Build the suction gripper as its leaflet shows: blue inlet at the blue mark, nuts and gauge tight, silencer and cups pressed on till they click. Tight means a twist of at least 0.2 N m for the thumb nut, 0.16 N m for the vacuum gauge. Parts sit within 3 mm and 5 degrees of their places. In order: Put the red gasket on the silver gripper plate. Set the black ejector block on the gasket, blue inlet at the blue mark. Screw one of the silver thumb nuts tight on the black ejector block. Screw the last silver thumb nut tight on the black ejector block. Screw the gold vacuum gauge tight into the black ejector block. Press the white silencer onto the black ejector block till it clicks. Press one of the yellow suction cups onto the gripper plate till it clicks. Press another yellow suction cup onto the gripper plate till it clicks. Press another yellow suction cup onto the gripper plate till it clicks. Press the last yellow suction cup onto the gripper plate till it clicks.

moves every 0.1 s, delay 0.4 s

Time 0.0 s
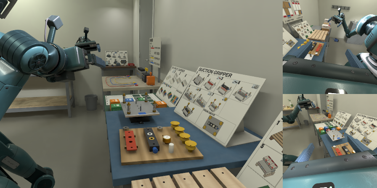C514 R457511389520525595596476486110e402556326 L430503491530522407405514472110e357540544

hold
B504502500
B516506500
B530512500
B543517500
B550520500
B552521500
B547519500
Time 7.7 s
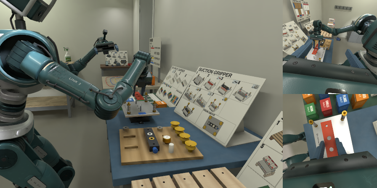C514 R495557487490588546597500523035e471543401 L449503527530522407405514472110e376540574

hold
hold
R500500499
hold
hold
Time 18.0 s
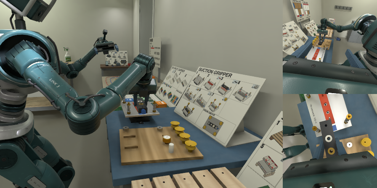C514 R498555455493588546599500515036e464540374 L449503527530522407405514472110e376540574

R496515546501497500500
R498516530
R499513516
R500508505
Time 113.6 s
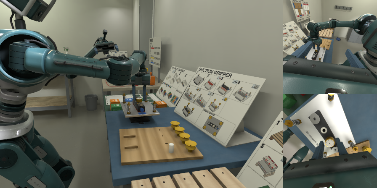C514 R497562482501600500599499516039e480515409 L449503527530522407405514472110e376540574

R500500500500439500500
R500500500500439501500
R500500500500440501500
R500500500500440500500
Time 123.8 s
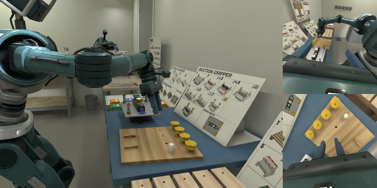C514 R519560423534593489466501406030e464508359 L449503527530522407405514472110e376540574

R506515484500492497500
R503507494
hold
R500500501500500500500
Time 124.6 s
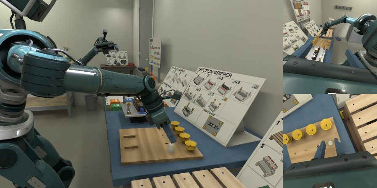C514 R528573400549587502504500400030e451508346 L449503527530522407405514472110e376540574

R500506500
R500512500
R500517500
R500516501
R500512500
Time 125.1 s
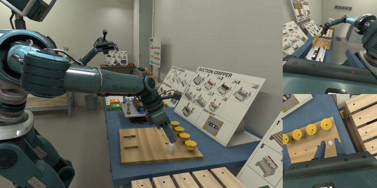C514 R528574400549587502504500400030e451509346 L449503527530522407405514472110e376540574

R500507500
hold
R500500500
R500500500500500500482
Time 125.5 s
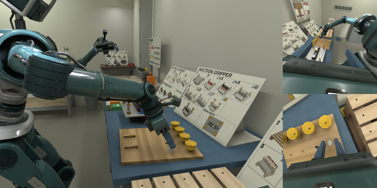C514 R528580400548587502504500400030e452510347 L449503527530522407405514472110e376540574

hold
hold
hold
hold
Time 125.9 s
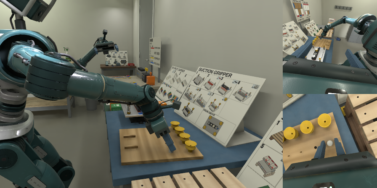C514 R528581400548587502504500400030e452510347 L449503527530522407405514472110e376540574

hold
R500496500500500500493
R500491500500500500504
R500483500
R499477502500499500500
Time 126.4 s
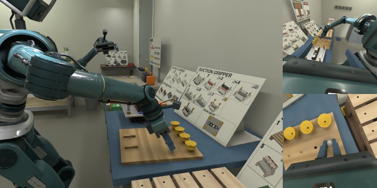C514 R528581400548587502504500400017e452510347 L449503527530522407405514472110e376540574

R497471508500497500500
R494469517500494500500
R490469531500489500500
R486470544501484501500
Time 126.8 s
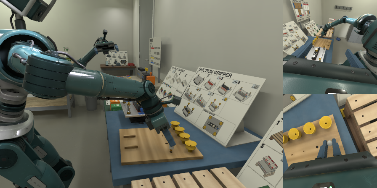C514 R528574401549587502505500400017e451509346 L449503527530522407405514472110e376540574

R483472554501481501500e516496512
R481475559500479500500e520495516
R480479561500478500500
R479481562500478500500
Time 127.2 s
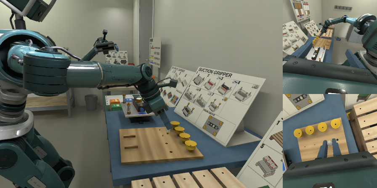C514 R523561413547587510520500402017e452508347 L449503527530522407405514472110e376540574

R479483562501478500500
R478485562501478500500
R479487563500478500500e526495535
R479489563500477500500
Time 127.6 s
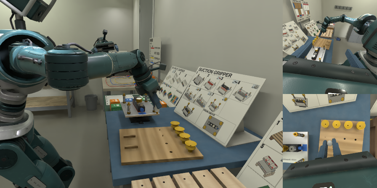C514 R514552438542588524550500413017e462506356 L449503527530522407405514472110e376540574

R479492563501477500500
R479496561501478501500
R481503555501481500500
R484512546501483500500
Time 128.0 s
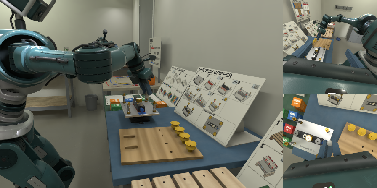C514 R505546465532588536576499435017e472505372 L449503527530522407405514472110e376540574

R489521530500489500500
R495526515500494500500e502509511
R498523505e500508502
R499514501e500504500
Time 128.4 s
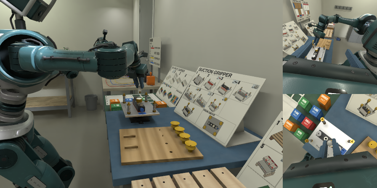C514 R496547488520588544591500459017e479507389 L449503527530522407405514472110e376540574

R500508500
hold
R500500499
hold
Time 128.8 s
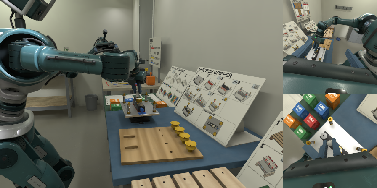C514 R494556493517588545593500464017e480510393 L449504527530522407405514472110e376540574

hold
R500502500
R500503500500500499500
R500505500
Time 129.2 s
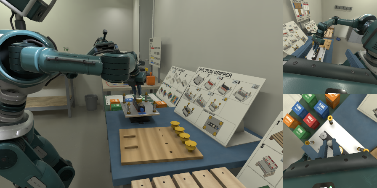C514 R495556492517587545593500464017e480510393 L449503527530522407405514472110e376540574

R500507499499500499500
R500509499
R500509500
R500508501
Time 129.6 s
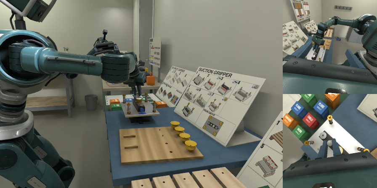C514 R495558492518587545593499464017e480511393 L449503527530522407405514472110e376540574

R500508500
R500506500
R500506500
hold
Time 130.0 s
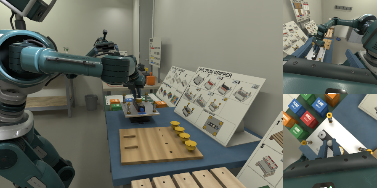C514 R495561492518588544593499464017e479512393 L449503527530522407405514472110e376540574

R500505500
R500502499
R500499499
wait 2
R500499500500500500515
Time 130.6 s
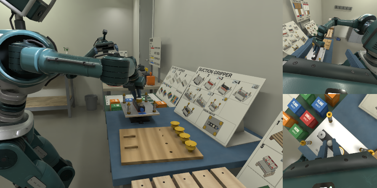C514 R495562492519587545593498464017e479513393 L449503527530522407405514472110e376540574

R500499500500500500509
hold
hold
hold
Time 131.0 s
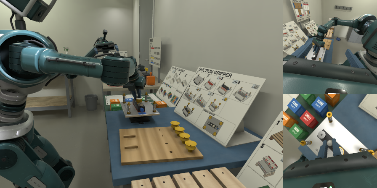C514 R495562492519587545593499464019e479513393 L449503527530522407405514472110e376540574

hold
R500496500
R500490500
R500482499
R502476498500502500500
R509472491500506500500
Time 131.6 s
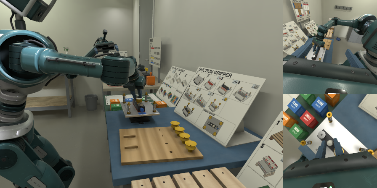C514 R495561492519588545593499464026e479512393 L449503527530522407405514472110e376540574

R518472482500512500500
R530477469501521500500
R539485458501528500524
R545495451501532499500e492494475
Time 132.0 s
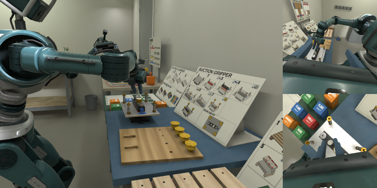C514 R496552491520587544592498461026e479508392 L449503527530522407405514472110e376540574

R546505450501533499500
R545514451501532499500
R544523453500531499500
R540532457500528499500
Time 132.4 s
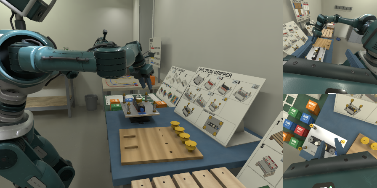C514 R512545474536587535571499429040e477505382 L449503527530522407405514472110e376540574

R534539464500524499500
R525543473500518499500
R516542482500512499500
R508532491500506499500e501509504
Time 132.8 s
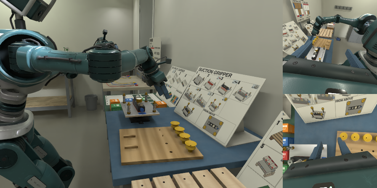C514 R531554455548586517533500405050e475508377 L449503527530522407405514472110e376540574

R503519497500503499500
R501508499
hold
hold
